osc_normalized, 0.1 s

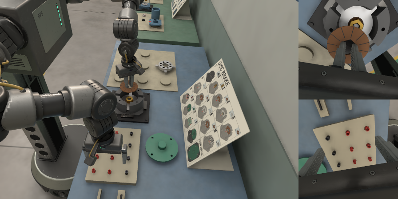R 446 -435 116, 0 0 -100, -100 -5 0, 110. L 457 -30 112, 0 0 -100, -83 -56 0, 13. Base. Camera 583 -790 769, -2 72 -70, 99 9 6

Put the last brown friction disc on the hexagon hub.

[0.000, 0.000, 0.000, 0.000, 0.000, 0.000, -1.00, 0.009, -0.044, -0.040, -0.001, 0.000, -0.006, 0.71, 0.000, 0.000, 0.000]
